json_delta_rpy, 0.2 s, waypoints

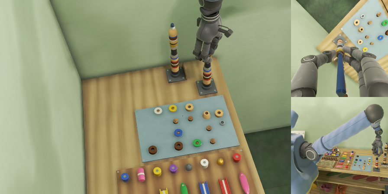R 513 -733 200, 0 0 -100, 68 74 -1, 16, tips 0 -20 175, 15 18 177, -15 19 177. Base. Camera 696 201 1220, 5 -60 -80, -99 6 -11

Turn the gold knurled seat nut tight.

{"arm": {"position": {"x": 0.8, "y": 1.8, "z": -7.4}, "rotation": {"roll": 0.0, "pitch": 0.0, "yaw": -5.6}, "grip": 0.01, "thumb": {"thumb_x": 0.0, "thumb_y": 36.2, "thumb_z": -20.7}, "index": {"index_x": 0.0, "index_y": -28.7, "index_z": -13.6}, "middle": {"middle_x": 0.0, "middle_y": -31.3, "middle_z": -14.8}}}
